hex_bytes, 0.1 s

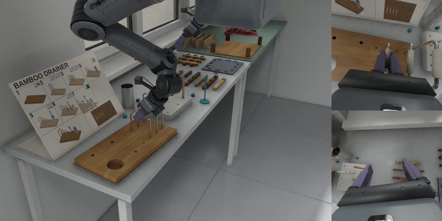R 64 448 1582, -62 77 18, 28 0 96, 84. L -101 579 1058, -53 77 35, 55 0 83, 16. Base. Camera 1483, 0 46 89, 100 0 0

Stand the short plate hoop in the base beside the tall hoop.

8008008008008008001B48008087EF800800800AC2800800800
